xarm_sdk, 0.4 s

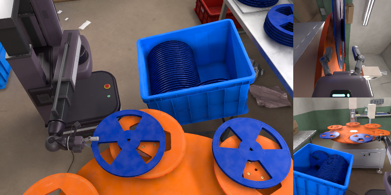R 136 -688 769, 99 -16 -4, 4 0 100, 51. Camera 242 -1259 1809, 12 59 -80, 98 -21 -1
arm.set_servo_cartesian([136.3, -687.9, 769.1, 92.1, 0.0, 80.7])
arm.set_gripper_position(615)

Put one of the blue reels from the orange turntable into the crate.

arm.set_servo_cartesian([136.2, -687.9, 769.2, 92.1, 0.0, 80.7])
arm.set_gripper_position(129)
